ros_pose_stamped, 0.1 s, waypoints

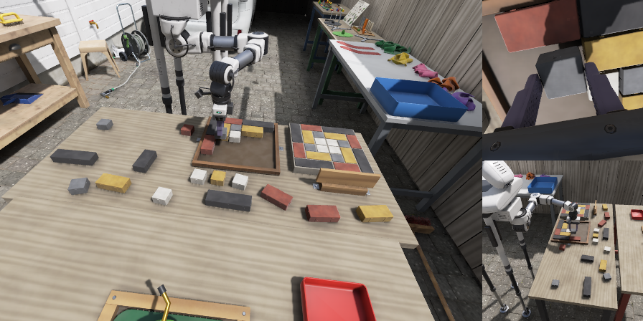R 593 249 892, 0 -1 -100, -100 -4 0, 49. Base. Camera 1328 365 1405, -74 -2 -68, -9 99 6
pose: {position: {x: 0.5934, y: 0.2493, z: 0.8923}, orientation: {x: 0.720, y: -0.694, z: 0.003, w: 0.005}}
gripper: {position: 0.0486}
base: {forward: 0.0000, left: 0.0000, turn_left: 0.000}

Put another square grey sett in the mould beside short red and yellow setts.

pose: {position: {x: 0.5934, y: 0.2559, z: 0.8831}, orientation: {x: 0.707, y: -0.707, z: 0.003, w: 0.003}}
gripper: {position: 0.0389}
base: {forward: 0.0001, left: -0.0001, turn_left: 0.000}
